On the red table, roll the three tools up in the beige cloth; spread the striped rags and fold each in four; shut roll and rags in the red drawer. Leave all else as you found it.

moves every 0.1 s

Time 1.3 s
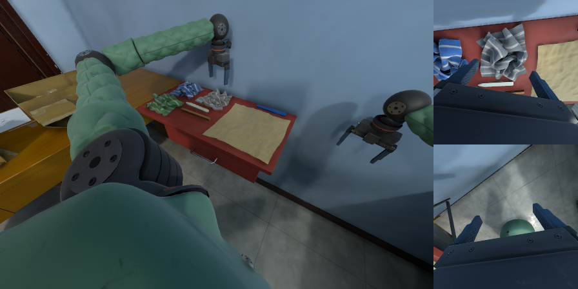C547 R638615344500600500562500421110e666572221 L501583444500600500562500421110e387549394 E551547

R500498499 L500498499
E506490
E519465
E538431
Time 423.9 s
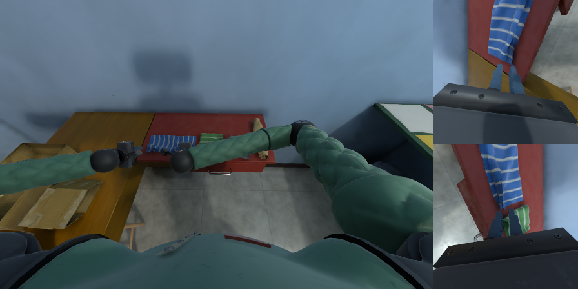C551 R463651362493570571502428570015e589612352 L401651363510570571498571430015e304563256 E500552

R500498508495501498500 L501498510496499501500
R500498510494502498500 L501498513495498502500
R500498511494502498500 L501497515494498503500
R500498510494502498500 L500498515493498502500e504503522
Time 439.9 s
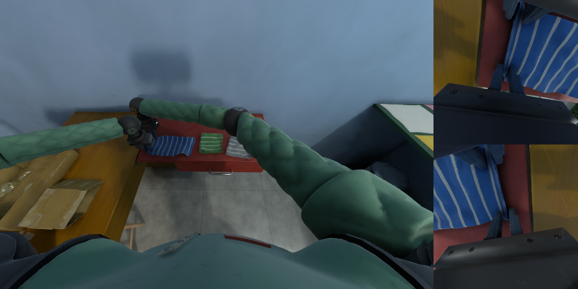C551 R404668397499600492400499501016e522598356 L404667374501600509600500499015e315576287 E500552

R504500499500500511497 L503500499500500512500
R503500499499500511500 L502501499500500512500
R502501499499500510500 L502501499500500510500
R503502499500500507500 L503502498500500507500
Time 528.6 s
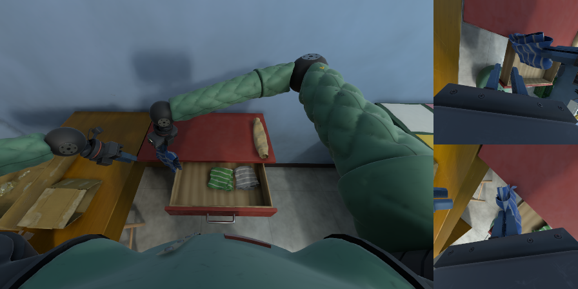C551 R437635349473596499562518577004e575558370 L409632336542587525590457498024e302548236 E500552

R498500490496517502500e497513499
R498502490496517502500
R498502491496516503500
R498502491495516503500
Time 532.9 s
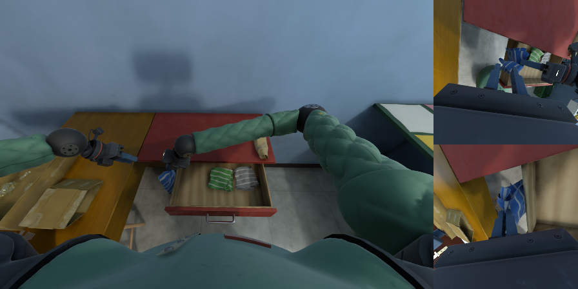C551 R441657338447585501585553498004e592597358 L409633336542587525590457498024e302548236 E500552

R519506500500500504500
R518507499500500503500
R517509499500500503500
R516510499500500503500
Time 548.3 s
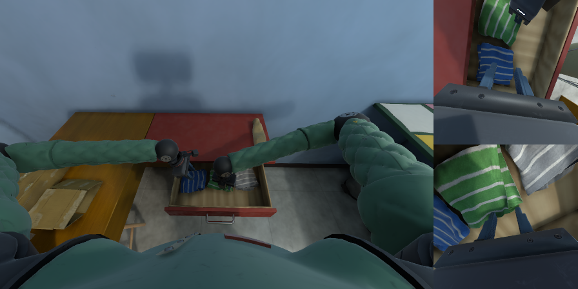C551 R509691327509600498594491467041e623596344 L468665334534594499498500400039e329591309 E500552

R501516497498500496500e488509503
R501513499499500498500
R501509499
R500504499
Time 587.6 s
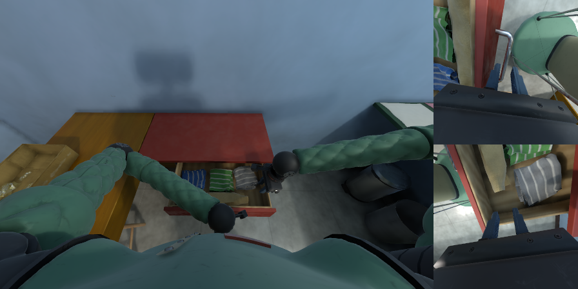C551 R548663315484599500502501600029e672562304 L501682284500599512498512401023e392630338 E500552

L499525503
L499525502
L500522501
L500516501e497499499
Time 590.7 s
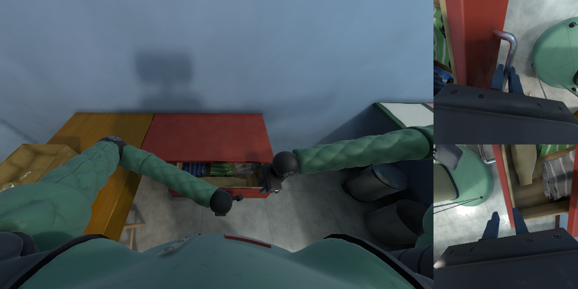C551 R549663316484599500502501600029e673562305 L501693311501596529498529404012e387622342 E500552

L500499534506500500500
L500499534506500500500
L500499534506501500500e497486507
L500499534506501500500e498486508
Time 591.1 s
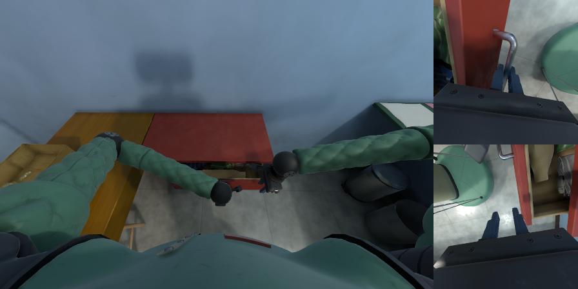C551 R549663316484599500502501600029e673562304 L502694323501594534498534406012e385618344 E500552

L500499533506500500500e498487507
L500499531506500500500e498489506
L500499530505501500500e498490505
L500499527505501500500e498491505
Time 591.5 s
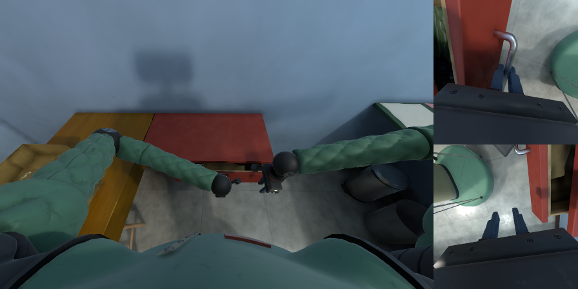C551 R549664316484599500502501600029e673562304 L502694334501592539498539408012e385614346 E500552

L500499524e499492504
L500499522504501499500e499493503
L500499519504501499500e499494503
L500499515
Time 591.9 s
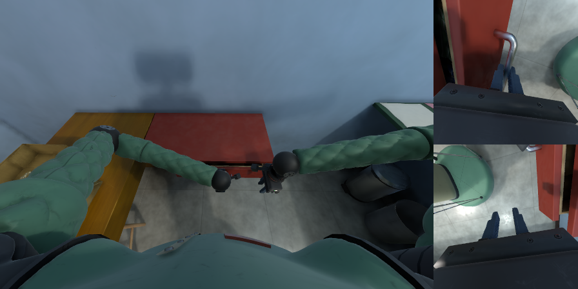C551 R549663315484599500502501600029e673562304 L502693340501591542498542409012e384612347 E500552

L500499513503500500500
hold
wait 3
L499499505
L499499507
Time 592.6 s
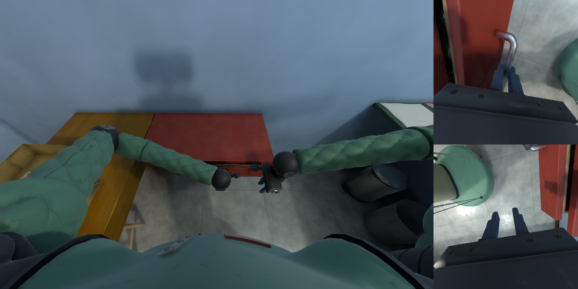C551 R549663315484599500502501600029e673562304 L502693342501590543498543410012e384611347 E500552

L500499510502501500500
L500499511
L500499511503501500500
L500499511
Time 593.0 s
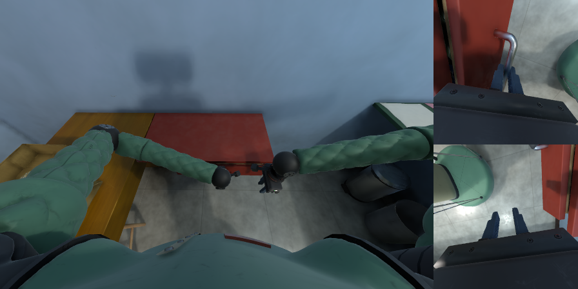C551 R549663315484599500502501600029e673562304 L502693344501590544498544410012e384611347 E500552

L499499510
L499499510
L499499510503500500500
L500499511
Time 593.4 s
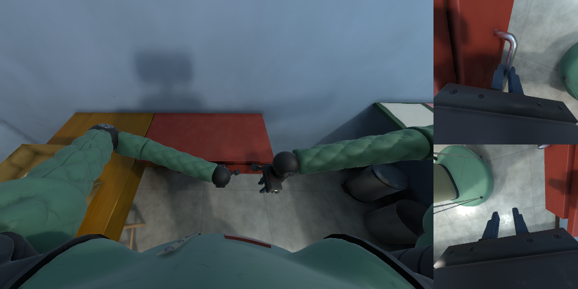C551 R549663315484599500502501600029e673562304 L502693347501589545498545411012e384610347 E500552

L500499509
L500499509
L499499508
L499499508
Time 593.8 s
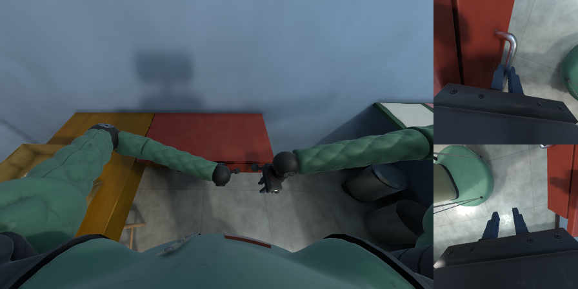C551 R549663315484599500502501600029e673562304 L503693349501589546498546411012e384610347 E500552

L499499508
L499499508
L500499508502501500500
L499499499500500500500
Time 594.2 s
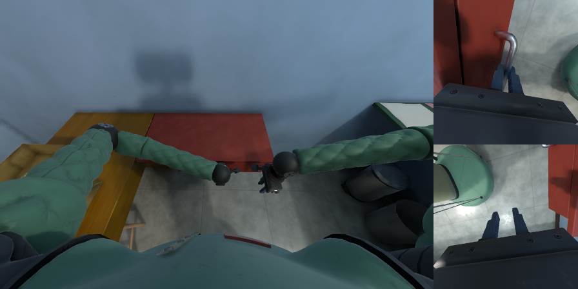C551 R549663316484599500502501600029e673562304 L502693350501589546498546411012e384610348 E500552

L499499500501500500500
hold
hold
hold
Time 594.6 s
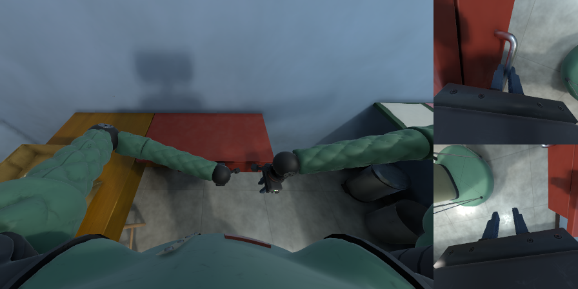C551 R548663315484599500502501600029e673562304 L502693349501589546498546411012e384610347 E500552

hold
L499499500501501500511
hold
hold
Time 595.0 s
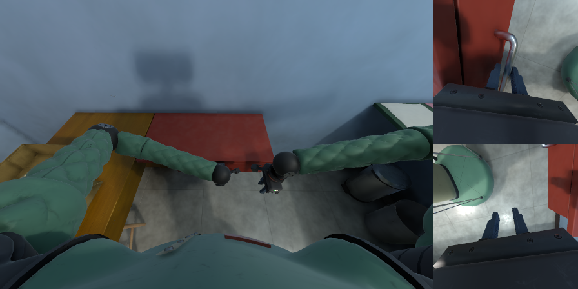C551 R548663315484599500502501600029e673562304 L502693349501589546498546411023e383610347 E500552

L500498499501500500500
L500498499
hold
hold
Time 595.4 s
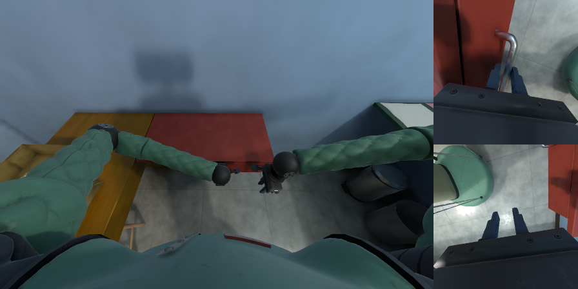C551 R548663315484599500502501600029e673562304 L502693349501588547498547412023e384610347 E500552

L499495497
L499490495
L499483492
L499478488
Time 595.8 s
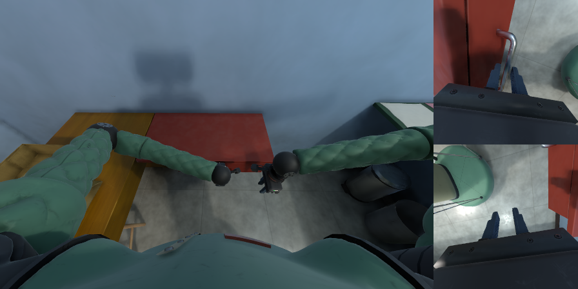C551 R548663315484599500502501600029e673562304 L502689347501588547498547412023e383609347 E500552

L499477486e500492504
L499477486500500500503
L498478485
L496479484500500500509
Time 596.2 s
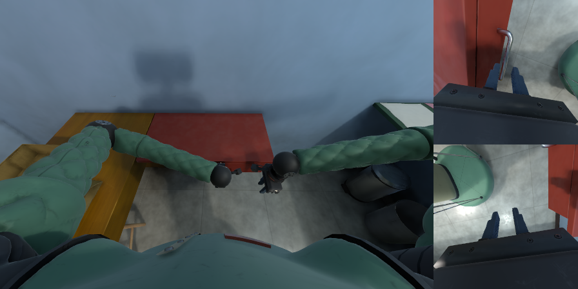C551 R548664315484599500502501600029e672562304 L502680341501588547498547412032e383607348 E500552

L494481482
L493484480501500500507
L490487478e496498499
L488489478501501500507
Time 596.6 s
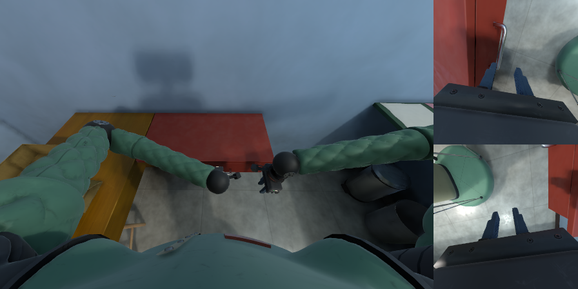C551 R548664315484599500502501600029e673562304 L498674333501588548498548412046e381606348 E500552

L487491479
L487493478500500500510
L487494478
L488495478500500500504
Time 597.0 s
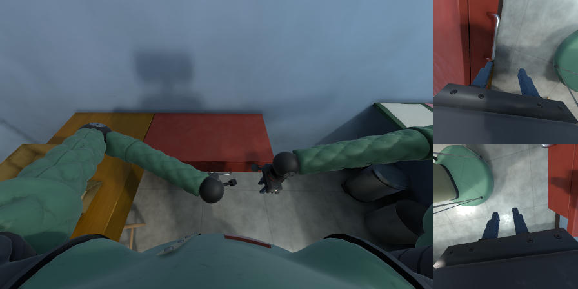C551 R549664315484599500502501600029e673562304 L493671324502588548497548412060e378607346 E500552

L490496481
L492497485e497500499
hold
L498499497
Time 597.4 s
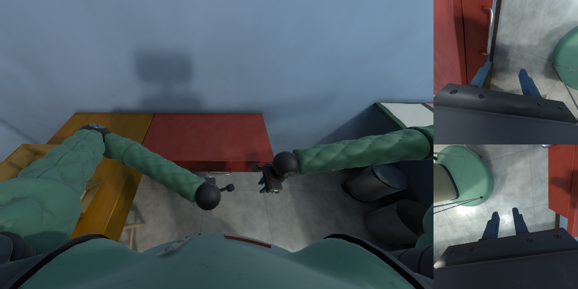C551 R549663315484599500502501600029e673562304 L491670320502588548497548412060e377608345 E500552

hold
hold
hold
hold
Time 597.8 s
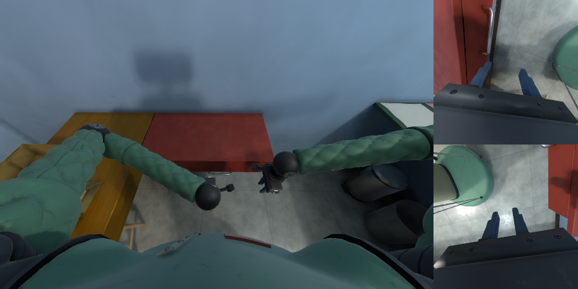C551 R549663315484599500502501600029e673562304 L491670320502588548497548412060e377608345 E500552

hold
hold
hold
hold
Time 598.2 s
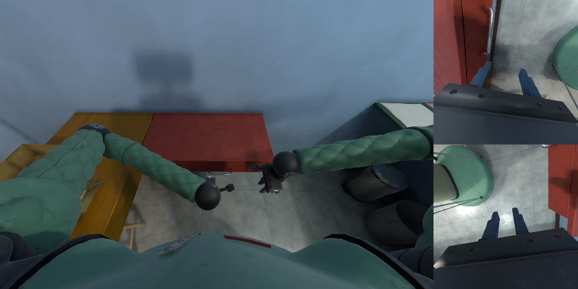C551 R549663315484599500502501600029e673562304 L491670320502588548497548412060e377608345 E500552

done
